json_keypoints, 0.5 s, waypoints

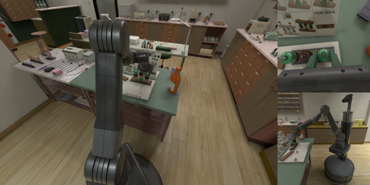R 503 -493 107, 31 -40 -86, -79 -61 0, 33. Base. Head -32 43. Camera -98 -45 594, 62 -38 -68, -52 -85 0
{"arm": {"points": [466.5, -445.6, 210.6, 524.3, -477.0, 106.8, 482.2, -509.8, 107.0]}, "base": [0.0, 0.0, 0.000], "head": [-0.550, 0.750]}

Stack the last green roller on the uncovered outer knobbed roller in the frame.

{"arm": {"points": [466.7, -446.4, 207.5, 530.2, -473.1, 103.4, 476.2, -515.0, 103.7]}, "base": [0.1, 0.0, 0.000], "head": [-0.548, 0.751]}
